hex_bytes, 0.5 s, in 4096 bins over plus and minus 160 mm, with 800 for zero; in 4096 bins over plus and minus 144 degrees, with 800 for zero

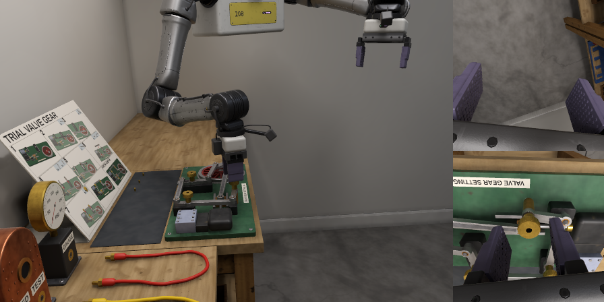R -4 352 899, 0 100 -1, 22 -1 -98, 45. L 389 106 982, -11 99 -11, -84 -3 54, 94. Base. Camera 450, -2 31 95, 100 6 0

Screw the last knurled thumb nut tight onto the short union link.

80182739176080F80085B800800800800800800000800800800
